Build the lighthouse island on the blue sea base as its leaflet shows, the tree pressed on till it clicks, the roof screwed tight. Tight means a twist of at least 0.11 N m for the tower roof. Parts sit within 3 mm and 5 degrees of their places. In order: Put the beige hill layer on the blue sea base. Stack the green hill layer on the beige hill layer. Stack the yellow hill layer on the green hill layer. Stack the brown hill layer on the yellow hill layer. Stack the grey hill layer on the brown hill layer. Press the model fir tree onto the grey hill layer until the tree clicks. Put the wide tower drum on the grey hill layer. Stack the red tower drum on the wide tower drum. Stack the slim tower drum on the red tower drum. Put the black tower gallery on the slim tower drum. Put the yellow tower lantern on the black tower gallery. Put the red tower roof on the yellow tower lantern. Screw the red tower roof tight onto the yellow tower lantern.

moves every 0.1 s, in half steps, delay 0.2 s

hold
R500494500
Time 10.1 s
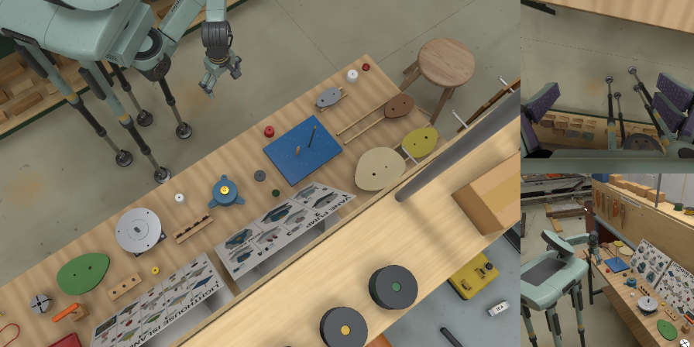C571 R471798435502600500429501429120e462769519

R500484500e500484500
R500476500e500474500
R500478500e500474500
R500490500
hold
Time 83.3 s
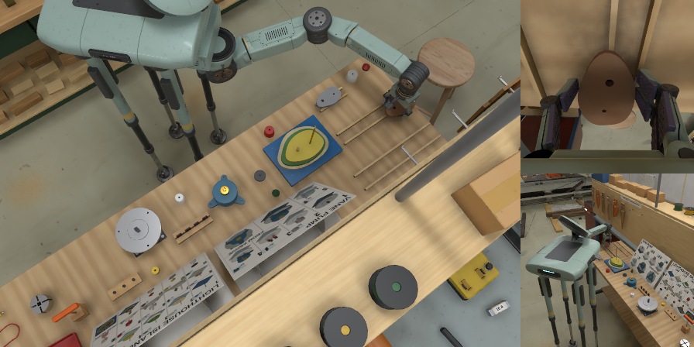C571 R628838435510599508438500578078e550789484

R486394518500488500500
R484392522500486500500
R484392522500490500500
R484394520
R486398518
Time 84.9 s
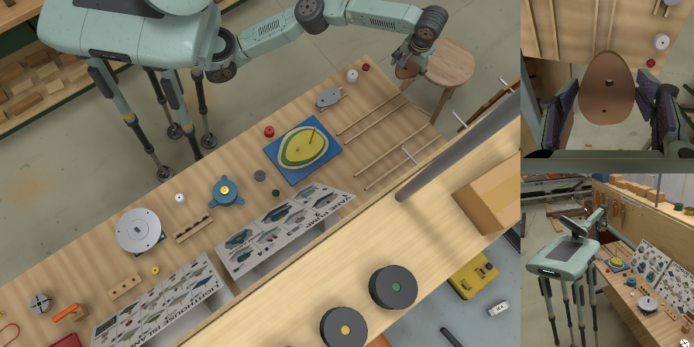C571 R621788443510599509431500572078e543766476

B463476476
B455471471
B449468467
B445465464
B443464463
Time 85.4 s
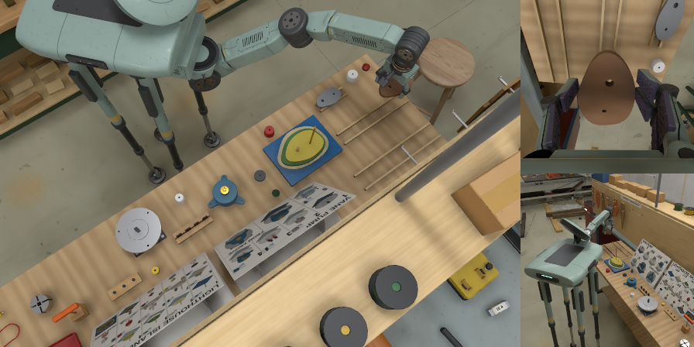C571 R604789423510599508435500576078e527766461

B445465464
B449468466
B453471469
B462476475
B471481481
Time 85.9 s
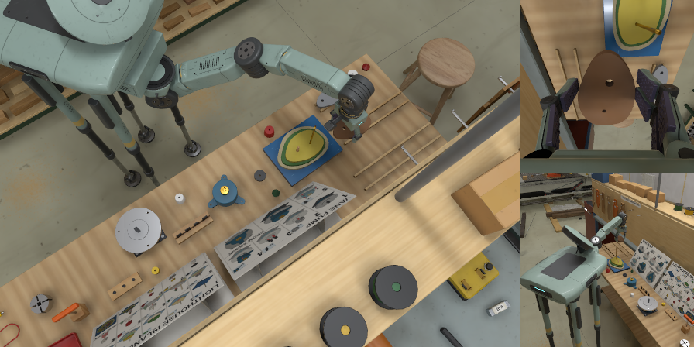C571 R564789386511599507446500584078e493766433

B482488488
B492495495
hold
hold
hold
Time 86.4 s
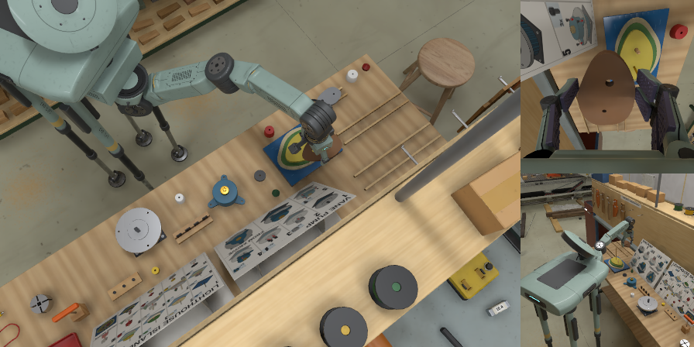C571 R543788371512599506451500587078e476766423

hold
hold
hold
R496504512
R488510526
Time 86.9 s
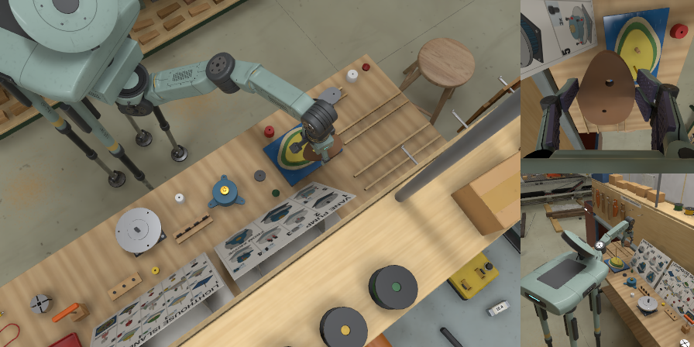C571 R544788371512599506451500587078e476766423

R481514550500496500500
R475514564498490502500
R473514570500480502500
R475514564500474502500
R483518544500478502500
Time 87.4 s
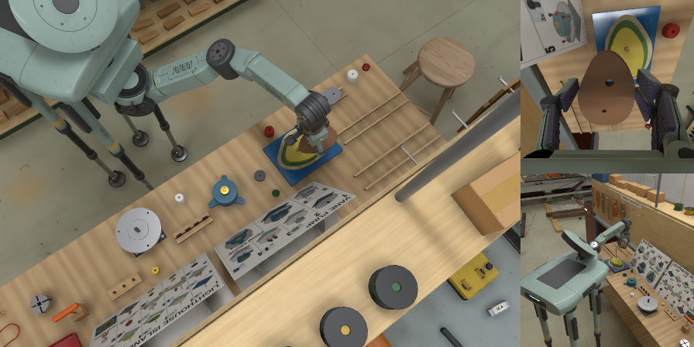C571 R540791382512599506447501585078e475766441

R490522520500488502500
R496516504
hold
hold
R500500500
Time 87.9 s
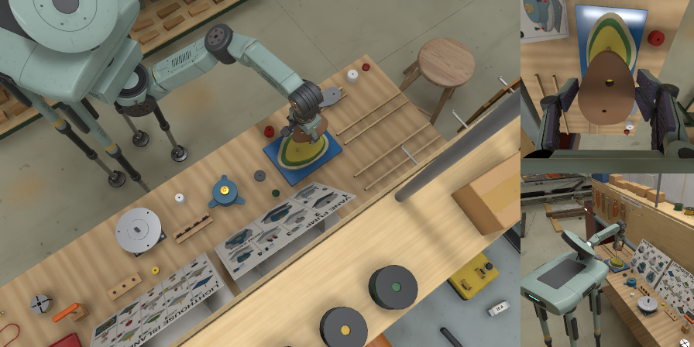C571 R537796390510599508436500577078e474767448

hold
R500504502
R502508502500498498500
R502512500
R500512500
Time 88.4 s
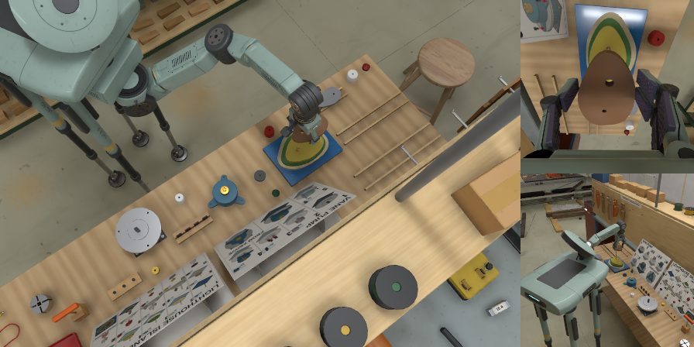C571 R537796390510599508436500577078e474767448

R500512500
R500512500
R500512500
R500512500
R500508500
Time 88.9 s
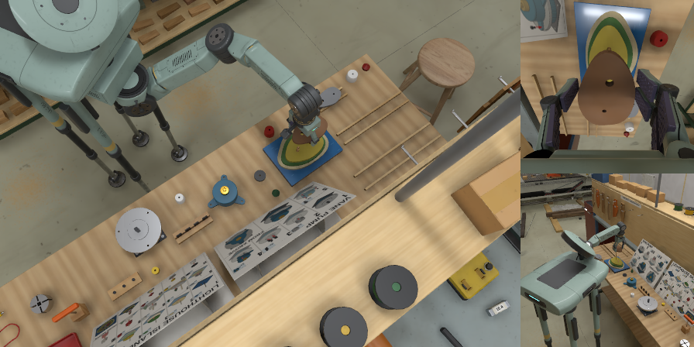C571 R537800390511599508436500577078e475768450

R500504500
hold
hold
hold
R498502502
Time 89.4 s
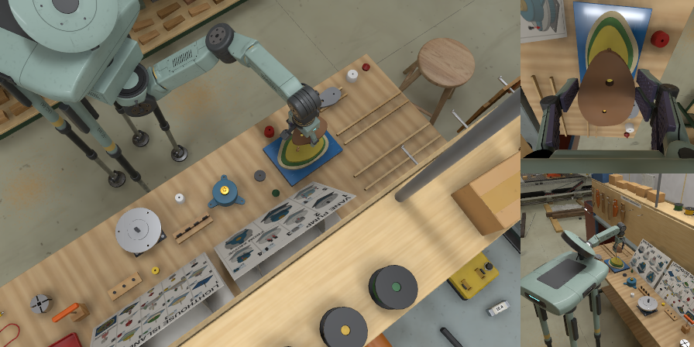C571 R537801390511599509436501577078e475768450

R498502502498500504500
hold
R500502500498500504500
hold
hold
R500500498
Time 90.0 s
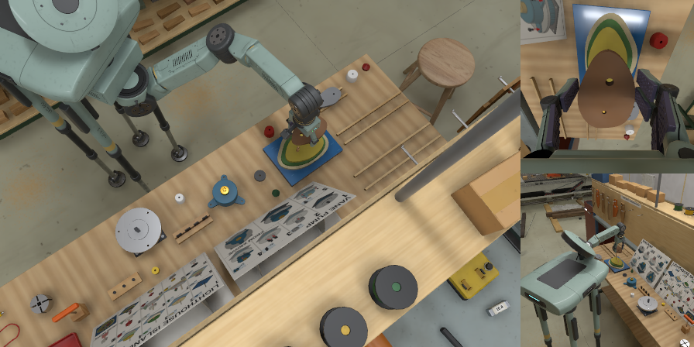C571 R536801390509599507436500577078e475769451

hold
R502500498498500504500
R500498498496500506500
R500498500496500506500
R500498500494500506500
hold
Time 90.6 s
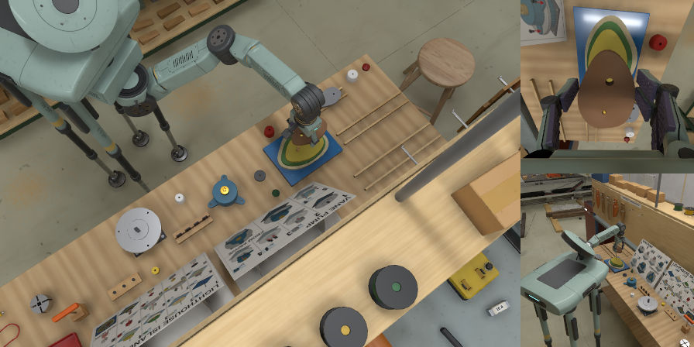C571 R537801390506600506436499577078e475770450

hold
hold
R500508500
R500518500
R500534500502500500500
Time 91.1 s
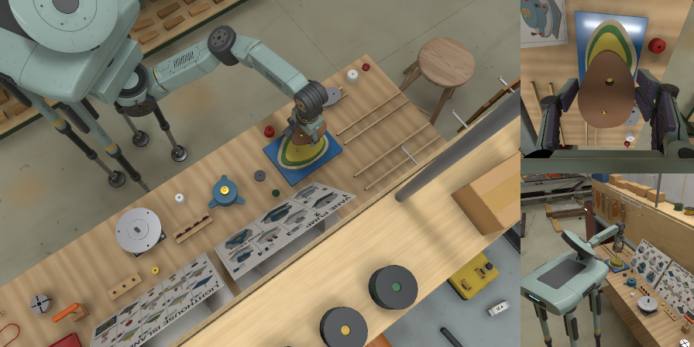C571 R537801390504600504436500577078e476770450

R500548500
R500564500500500500500
R500572500
R500574500
R500562500
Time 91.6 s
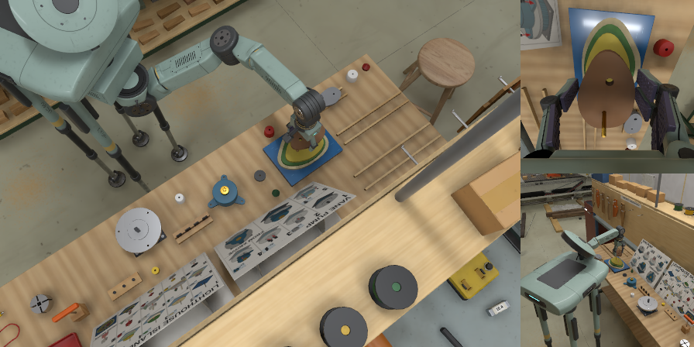C571 R537813390504600504436499576078e477774453

R500546500
R500532500
R500522500
R500516500
hold
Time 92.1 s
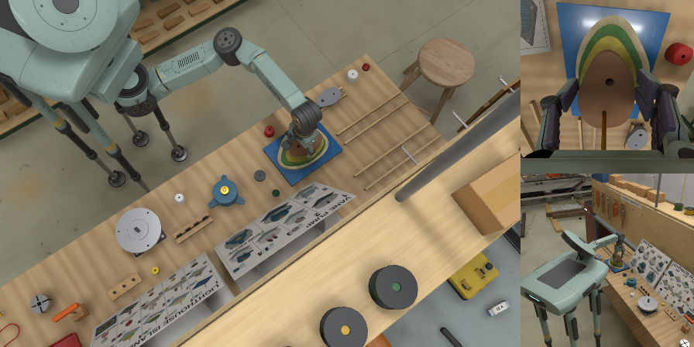C571 R537826390504600504436499576078e478781457

hold
hold
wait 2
R500506500
R500514500
R500522500
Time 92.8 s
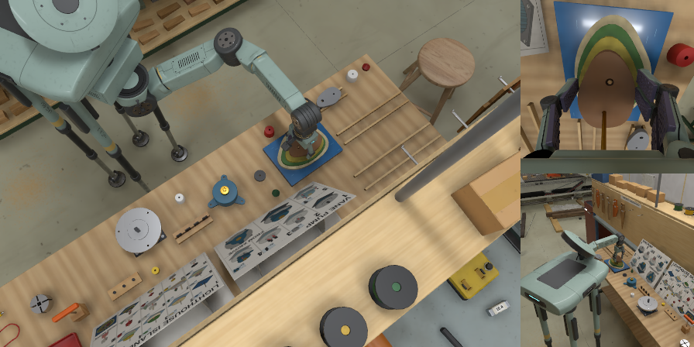C571 R537827390504600504436499576078e479782457

R500524500
R500518500
R500512500
R500506500498500500500
hold
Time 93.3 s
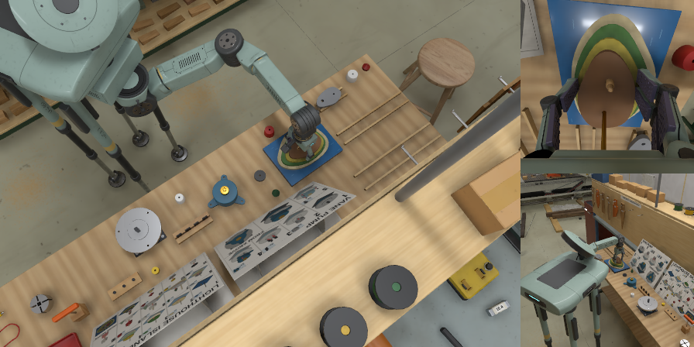C571 R537832390504600504436499577078e479784458

hold
R500504500500500500514
R500504500500500500512
hold
hold
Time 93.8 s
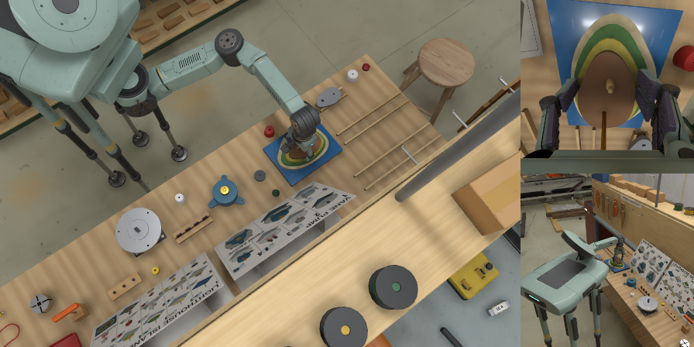C571 R537833390504600504436500577082e479785458

hold
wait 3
R500484500
R496470502500500500484
R484458508
R472454520
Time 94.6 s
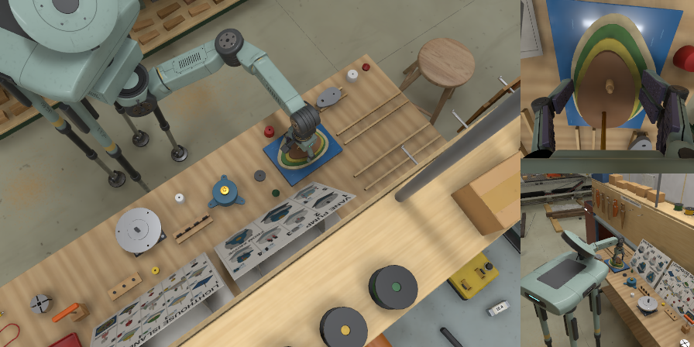C571 R537832390504600504436500576090e479784458

R473450548502498498500
R483454578502496498500
R504464596502496498500
R522478600502498498500
R538490599504498498500
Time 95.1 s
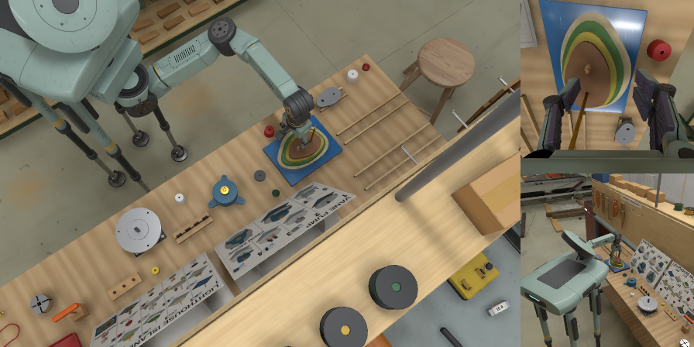C571 R532820400506600505435500576074e473778466

R550500599504496498500
R556510591
R561520587502498498500
R569530579502498496500
R571538567504498496500
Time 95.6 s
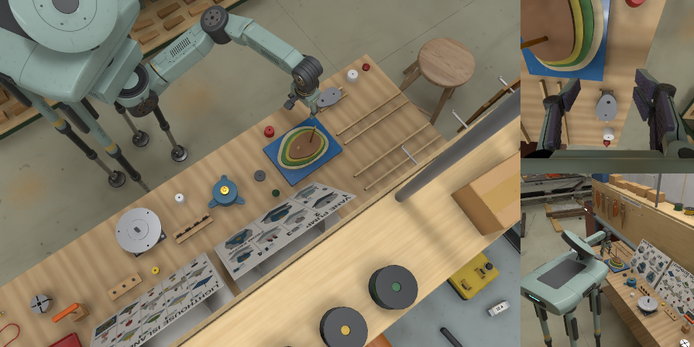C571 R541818425507600506433500574074e468779475

R571546553
R565548537
R550540525
R532528513502498498500
R516512504
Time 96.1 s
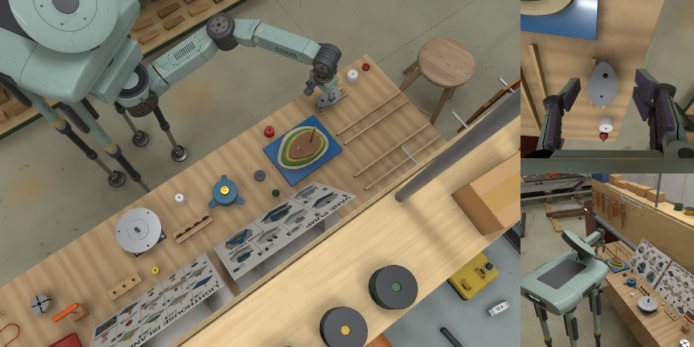C571 R558828441508599508432500573074e472785472

hold
R502500498
hold
hold
R498512498
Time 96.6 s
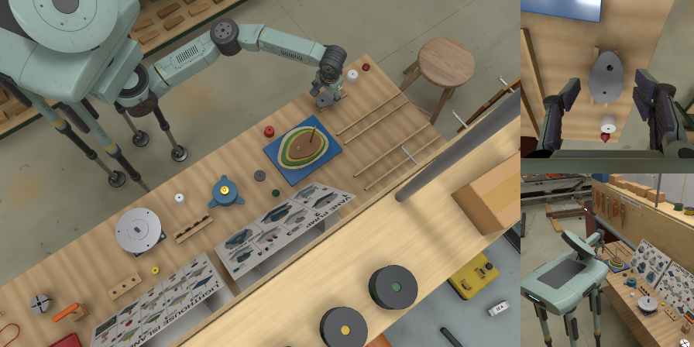C571 R563831443509599509431500573074e475787470

R498524498
R498534500
R500536500498500498500
R500534500
R500530500
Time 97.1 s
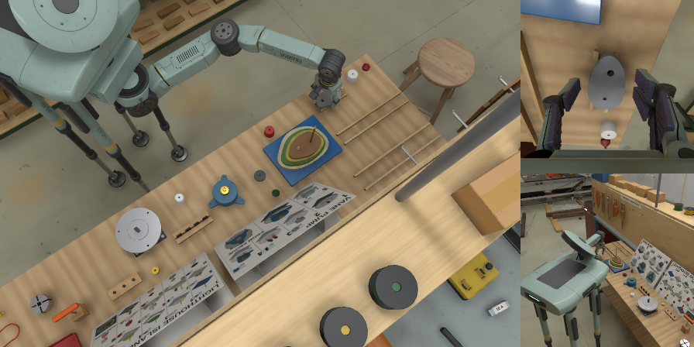C571 R562837443509599508431500573074e474790472

R500522498
R500516500
hold
hold
R500500500500500500474
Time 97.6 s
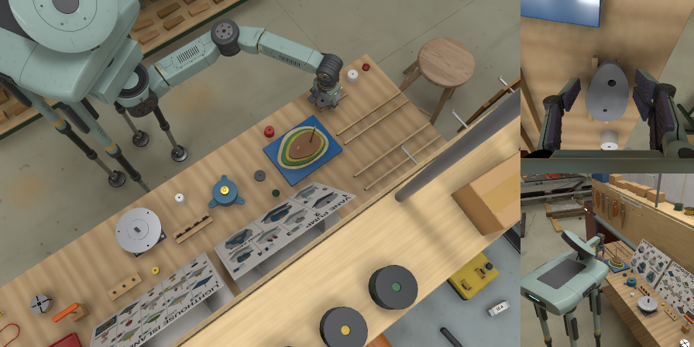C571 R562843443510599508431501573074e474793473

hold
hold
hold
hold
hold
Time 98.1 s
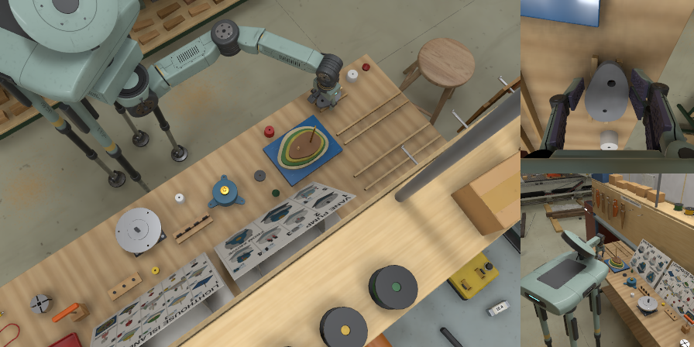C571 R562843443510599508431501573060e474793473

hold
hold
hold
hold
R500486500
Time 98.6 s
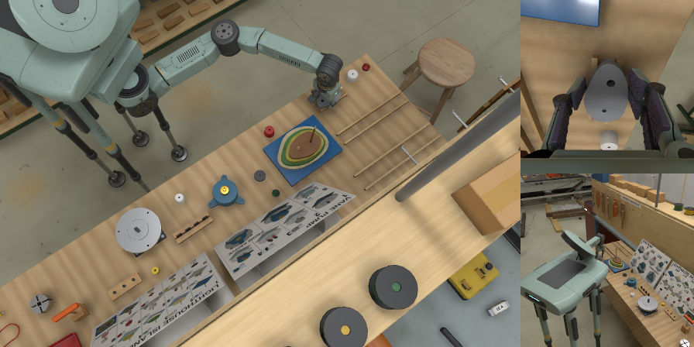C571 R562843443510599508431501573058e474793473

R498472498
R494458496
R486452492
R476436484
R466422473
R459414461
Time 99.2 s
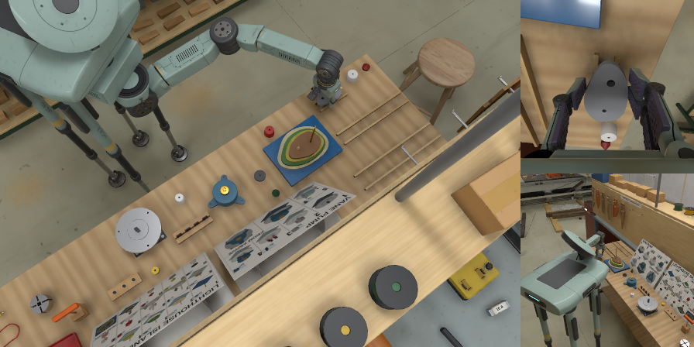C571 R560834442510599508431501573058e473787473

R457414451500502502500
R459420443
R459420435
R461424429
R461428425
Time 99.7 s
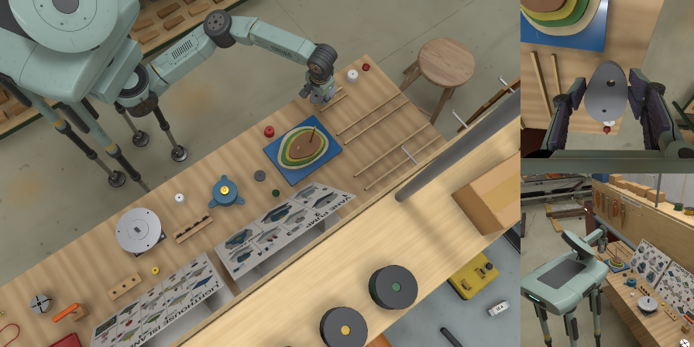C571 R550813430510599508432501573058e470776470

R463434419500502500500
R465438417
R466446413
R468456409500502500500
R474480408
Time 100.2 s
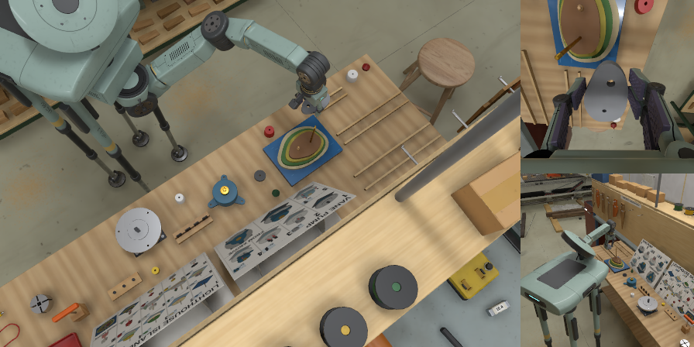C571 R542797412510599508433501574058e471768461

R481502416
R493520444
R500526472
R502518492
hold
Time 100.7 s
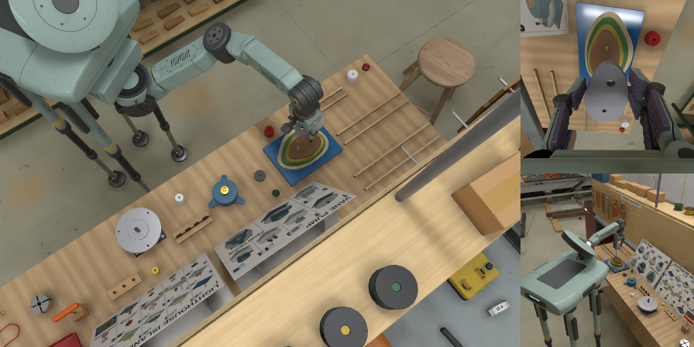C571 R536793390510599509433500574058e474766448

R500500500
hold
hold
R502506500
R502512500
R502514500
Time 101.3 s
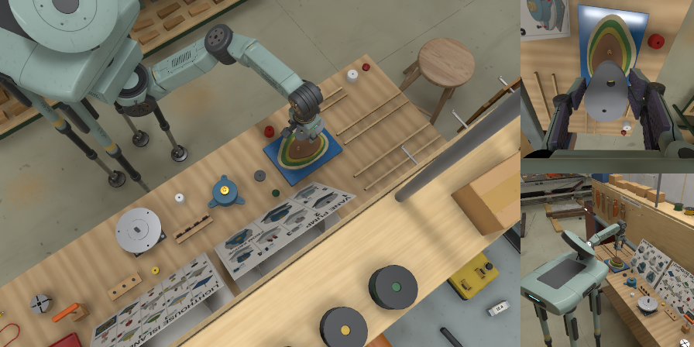C571 R536795389510599508433501575058e474766448

R500512500
R500512500
R500514500
R500512500
R500510500
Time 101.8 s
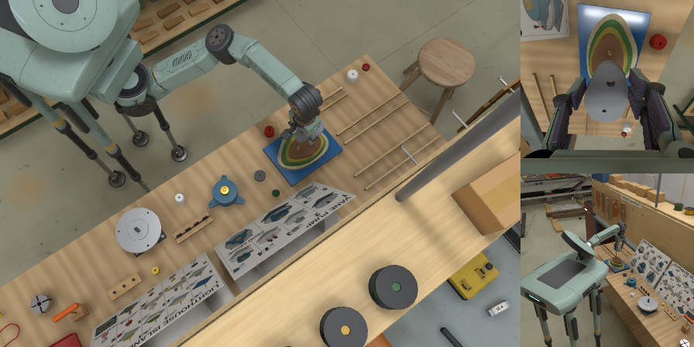C571 R536798389510599508433501574058e475768449

hold
hold
R500502500
hold
hold
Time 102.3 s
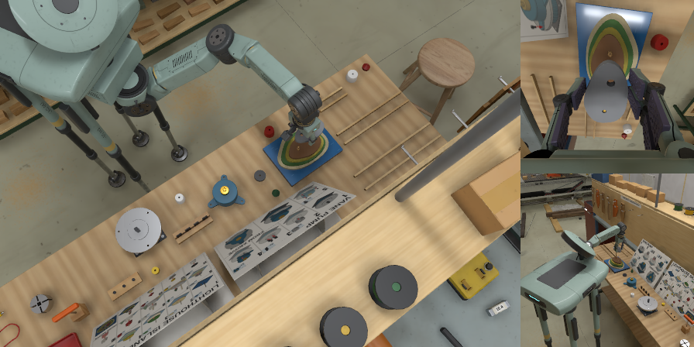C571 R536800389510599508433501575058e475768450

R500502500498500502500
R498502502
R500500502498500504500
R500498502496500506500
hold
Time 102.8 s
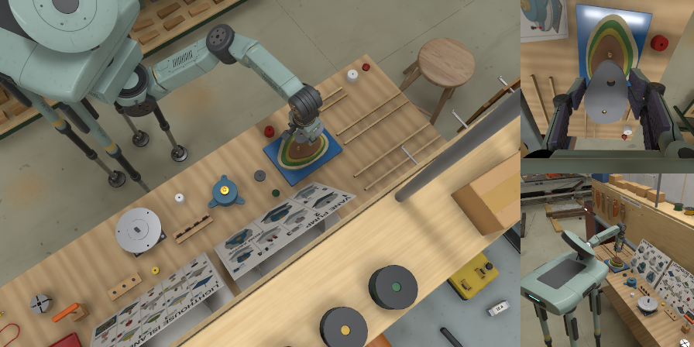C571 R536800389509599508433501575058e475769450

hold
R500500500
hold
R500504500500500502500
R500508500496500506500
R500526500
